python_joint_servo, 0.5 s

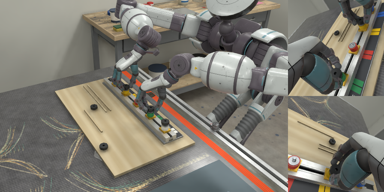R joints 143 44 -96 125 64 -89 94, 691 -95 91, 3 1 -100, 98 -22 3, 23, tips 21 36 153, 34 79 155, 9 79 154. L joints 149 57 -105 121 86 -52 26, 690 125 91, 3 0 -100, -74 67 -3, 23, tips 21 -36 153, 35 -79 154, 8 -80 154. Torso joints 267. Base. Camera 1296 1041 806, -45 -73 -52, -85 52 1
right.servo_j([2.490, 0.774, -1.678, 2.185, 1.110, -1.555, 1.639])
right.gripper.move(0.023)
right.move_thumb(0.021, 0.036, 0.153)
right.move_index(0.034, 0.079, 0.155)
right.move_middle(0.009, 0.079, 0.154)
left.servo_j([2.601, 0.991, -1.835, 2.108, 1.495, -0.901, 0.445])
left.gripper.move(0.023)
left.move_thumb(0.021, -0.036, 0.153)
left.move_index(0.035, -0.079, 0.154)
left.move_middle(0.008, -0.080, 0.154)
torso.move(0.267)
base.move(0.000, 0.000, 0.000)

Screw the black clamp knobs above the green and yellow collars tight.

right.servo_j([2.640, 0.491, -1.885, 1.960, 1.494, -1.896, 2.493])
right.gripper.move(0.008)
right.move_thumb(0.025, 0.052, 0.149)
right.move_index(0.032, 0.071, 0.152)
right.move_middle(0.009, 0.072, 0.151)
left.servo_j([2.445, 0.954, -1.693, 1.882, 2.092, -1.010, -0.615])
left.gripper.move(0.008)
left.move_thumb(0.023, -0.053, 0.148)
left.move_index(0.033, -0.070, 0.152)
left.move_middle(0.008, -0.073, 0.151)
torso.move(0.269)
